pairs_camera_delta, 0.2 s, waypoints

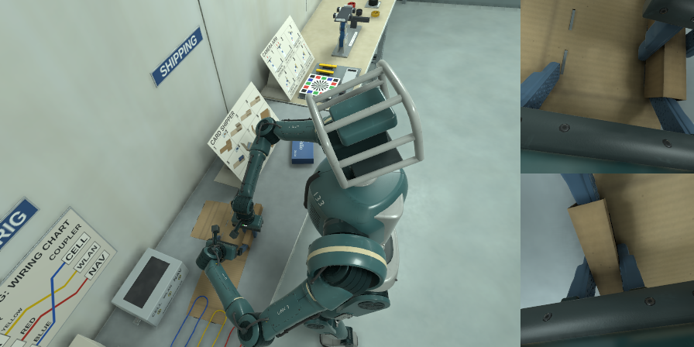R -37 241 1305, 12 62 77, -95 -15 26, 26. L -113 272 1288, 31 -7 95, 94 18 -30, 110. Base. Camera 1168, -12 -62 -77

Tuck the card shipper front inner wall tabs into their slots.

R: position x=+0 y=+2 z=+5 rotation rx=+0.2 ry=+0.3 rz=+0.1 grip=-2 | L: position x=-2 y=-2 z=+5 rotation rx=-0.1 ry=-0.5 rz=+0.1 | base forward=+0 left=+0 turn_left=+0.0
